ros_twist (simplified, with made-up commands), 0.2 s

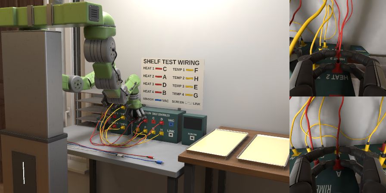R 643 -45 906, 11 0 -99, 5 100 0, 10, tips 19 -14 130, 18 12 129, -18 14 130, -18 -14 129. L 645 129 974, 12 0 -99, -4 100 0, 10, tips 18 15 130, 18 -11 130, -18 -14 130, -18 14 130. Base. Camera -1042 -1034 1351, 87 47 -14, 48 -88 1

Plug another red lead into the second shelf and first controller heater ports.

right_twist: {linear: {x: -0.102, y: -0.029, z: 0.061}, angular: {x: 0.00, y: 0.00, z: -0.11}}
right_gripper: {position: 0.025}
right_thumb: {thumb_x: 0.000, thumb_y: -0.007, thumb_z: 0.001}
right_index: {index_x: 0.000, index_y: 0.008, index_z: 0.001}
right_middle: {middle_x: 0.000, middle_y: 0.007, middle_z: 0.001}
right_ring: {ring_x: 0.000, ring_y: 0.000, ring_z: 0.000}
left_twist: {linear: {x: -0.112, y: 0.029, z: 0.065}, angular: {x: -0.02, y: 0.01, z: 0.18}}
left_gripper: {position: 0.023}
left_thumb: {thumb_x: 0.000, thumb_y: 0.005, thumb_z: 0.001}
left_index: {index_x: 0.000, index_y: -0.005, index_z: 0.000}
left_middle: {middle_x: 0.000, middle_y: -0.007, middle_z: 0.001}
left_ring: {ring_x: 0.000, ring_y: 0.006, ring_z: 0.001}
cmd_vel: {linear: {x: 0.000, y: 0.000}, angular: {z: 0.00}}
